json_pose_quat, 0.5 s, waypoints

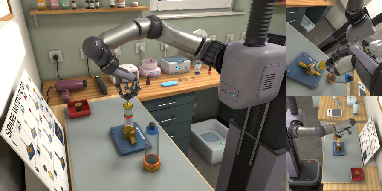R 463 -126 209, 0 0 -100, -99 14 0, 21, tips 13 22 104, 20 55 105, 5 55 105, -8 36 47. Base. Camera 652 501 533, -33 -83 -45, -93 37 -1
{"arm": {"position": [0.463, -0.126, 0.209], "rotation": [0.002, 0.657, -0.754, -0.001], "gripper": 0.021, "thumb": [0.013, 0.022, 0.104], "index": [0.020, 0.055, 0.105], "middle": [0.005, 0.055, 0.105], "ring": [-0.008, 0.036, 0.047]}, "base": [0.000, 0.000, 0.000]}

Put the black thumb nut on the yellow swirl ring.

{"arm": {"position": [0.462, -0.125, 0.201], "gripper": 0.006, "thumb": [0.015, 0.042, 0.097], "index": [0.018, 0.044, 0.101], "middle": [0.005, 0.046, 0.102]}}
